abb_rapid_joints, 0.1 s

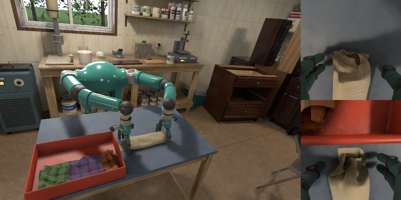R joints 127 23 -81 44 98 -90 -133, 636 22 26, 0 0 -100, -100 -3 0, 101, tips 0 -59 146, 12 58 147, -12 58 146. L joints 114 63 -75 69 -85 92 34, 638 270 22, -2 0 -100, 100 2 -2, 100, tips 0 59 146, 12 -58 146, -12 -58 147. Torso joints 323. Base. Camera 1322 -199 689, -79 40 -46, 40 91 11
T_ROB_R: MoveAbsJ [126.8,23.3,-81.4,44.4,97.9,-90.5,-133.1], vmax, fine, tool0;
T_ROB_R: g_MoveTo 100.6;
T_ROB_R: Set_thumb [0.0,-59.5,146.0];
T_ROB_R: Set_index [11.5,58.1,147.0];
T_ROB_R: Set_middle [-11.5,58.3,146.2];
T_ROB_L: MoveAbsJ [114.4,62.7,-74.8,69.0,-84.9,91.8,33.6], vmax, fine, tool0;
T_ROB_L: g_MoveTo 100.3;
T_ROB_L: Set_thumb [0.0,59.0,145.8];
T_ROB_L: Set_index [11.5,-58.3,146.4];
T_ROB_L: Set_middle [-11.5,-58.5,147.0];
Set_torso [322.9];
Set_base [0.0,0.0,0.0];

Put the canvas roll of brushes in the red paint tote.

T_ROB_R: MoveAbsJ [126.5,23.5,-81.4,45.1,97.6,-90.0,-132.7], vmax, fine, tool0;
T_ROB_R: g_MoveTo 100.8;
T_ROB_R: Set_thumb [0.0,-59.7,145.9];
T_ROB_R: Set_index [11.5,58.5,147.0];
T_ROB_R: Set_middle [-11.5,57.9,146.2];
T_ROB_L: MoveAbsJ [114.2,62.6,-74.8,68.9,-85.0,91.5,33.5], vmax, fine, tool0;
T_ROB_L: g_MoveTo 101.1;
T_ROB_L: Set_thumb [0.0,59.9,145.8];
T_ROB_L: Set_index [11.5,-58.4,146.3];
T_ROB_L: Set_middle [-11.5,-58.3,147.1];
Set_base [0.1,-0.1,0.0];
